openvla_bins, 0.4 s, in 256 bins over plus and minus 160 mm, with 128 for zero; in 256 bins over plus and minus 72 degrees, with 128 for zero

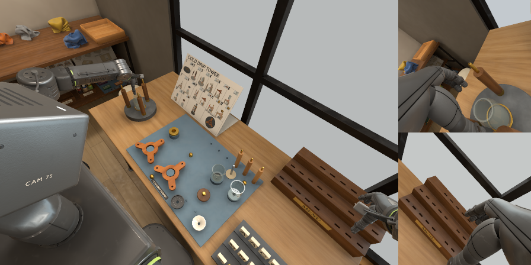R 411 207 470, -3 62 78, 66 -58 49, 81, tips 13 -10 103, 18 89 104, 3 90 105, -11 90 102, -24 88 86. L -347 -241 992, -4 61 79, 17 78 -60, 68, tips 13 1 105, 20 -79 106, 5 -80 106, -8 -34 52, -18 -34 47. Base. Camera 820, 3 -62 -78

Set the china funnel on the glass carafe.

128 128 128 128 128 128 255 128 128 128 128 128 128 128 128 128 128 128 128 128 128 128 158 148 71 127 144 149 215 128 127 128 128 128 128 128 128 128 128 128 129 128 128 129 128 128 128
